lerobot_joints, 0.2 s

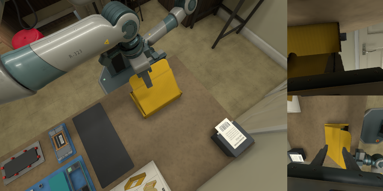R joints 88 26 -95 120 76 -79 15, 515 -29 240, 14 13 -98, -98 16 -12, 55. L joints 22 31 -87 113 -62 -85 99, 522 112 95, 100 3 -8, -3 100 -5, 2. Torso joints 804. Base. Camera 737 -153 718, -33 15 -93, 55 84 -6
{"right_j1.pos": 88.0, "right_j2.pos": 26.3, "right_j3.pos": -94.9, "right_j4.pos": 120.5, "right_j5.pos": 76.4, "right_j6.pos": -79.1, "right_j7.pos": 14.6, "right_grip.pos": 43, "left_j1.pos": 22.2, "left_j2.pos": 31.1, "left_j3.pos": -87.0, "left_j4.pos": 113.0, "left_j5.pos": -61.9, "left_j6.pos": -85.4, "left_j7.pos": 98.8, "left_grip.pos": 2, "t1.pos": 804.0, "forward.pos": 0.0, "left.pos": 0.0, "turn_left.pos": 0.0}

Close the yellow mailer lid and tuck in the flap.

{"right_j1.pos": 89.3, "right_j2.pos": 15.9, "right_j3.pos": -97.1, "right_j4.pos": 114.5, "right_j5.pos": 76.2, "right_j6.pos": -85.4, "right_j7.pos": 10.7, "right_grip.pos": 43, "left_j1.pos": 22.1, "left_j2.pos": 31.0, "left_j3.pos": -87.0, "left_j4.pos": 112.7, "left_j5.pos": -61.4, "left_j6.pos": -85.3, "left_j7.pos": 98.9, "left_grip.pos": 0, "t1.pos": 807.1, "forward.pos": 0.1, "left.pos": 0.0, "turn_left.pos": 0.0}
